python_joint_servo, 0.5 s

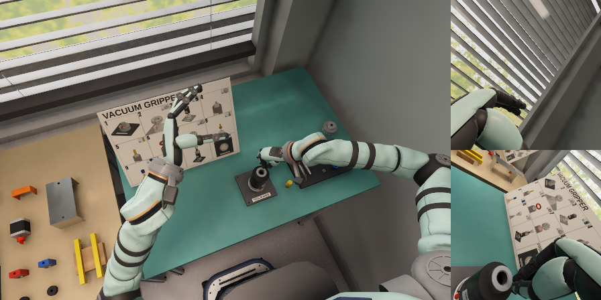R joints 48 57 -57 114 73 -63 39, 443 -136 163, 1 0 -100, 71 70 0, 0, tips 13 34 105, 17 43 106, 4 43 105. L joints 38 25 -11 129 49 -49 107, 447 45 540, 15 -98 12, -93 -18 -31, 81, tips 13 10 103, 18 -89 104, 3 -89 105. Torso joints 377. Base. Camera 182 134 953, 40 -19 -90, -35 -93 4
right.servo_j([0.834, 1.002, -0.987, 1.991, 1.280, -1.097, 0.673])
right.gripper.move(0.000)
right.move_thumb(0.013, 0.034, 0.105)
right.move_index(0.017, 0.043, 0.106)
right.move_middle(0.004, 0.043, 0.105)
left.servo_j([0.658, 0.434, -0.183, 2.245, 0.851, -0.850, 1.863])
left.gripper.move(0.081)
left.move_thumb(0.013, 0.010, 0.103)
left.move_index(0.018, -0.089, 0.104)
left.move_middle(0.003, -0.089, 0.105)
torso.move(0.377)
base.move(0.000, 0.000, 0.000)

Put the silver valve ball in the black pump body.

right.servo_j([0.845, 1.039, -0.973, 1.958, 1.352, -1.068, 0.594])
right.gripper.move(0.002)
right.move_thumb(0.013, 0.029, 0.104)
right.move_index(0.018, 0.049, 0.106)
right.move_middle(0.004, 0.050, 0.106)
left.servo_j([0.658, 0.433, -0.184, 2.245, 0.850, -0.851, 1.863])
